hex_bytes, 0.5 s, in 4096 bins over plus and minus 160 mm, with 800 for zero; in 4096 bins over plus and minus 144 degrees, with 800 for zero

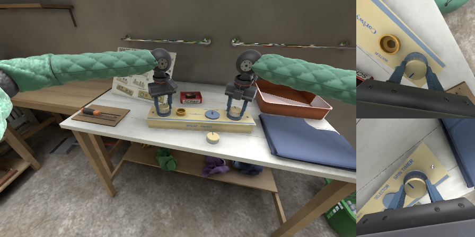R 256 351 542, 0 100 0, 80 0 -59, 50. L -68 351 572, 0 100 0, -91 0 -41, 50. Base. Camera 436, 0 59 81, 100 0 0

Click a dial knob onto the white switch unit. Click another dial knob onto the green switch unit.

7F48038D0802801800A1F80A8028CB800800800A1D800800800
